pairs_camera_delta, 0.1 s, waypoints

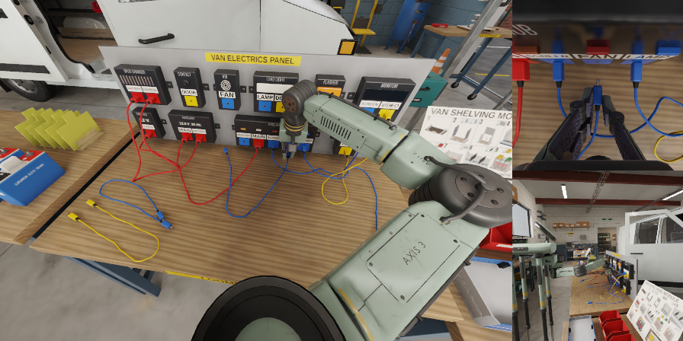R 120 -65 692, 4 49 87, 99 10 -10, 13. Base. Head 8 46. Camera 530, 0 -70 -72

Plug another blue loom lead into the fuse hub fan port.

position x=+2 y=-14 z=+14 rotation rx=-0.1 ry=+0.0 rz=+0.0 grip=-13 | base forward=+0 left=-1 turn_left=+0.0 | head pan=+0.2 tilt=-0.1
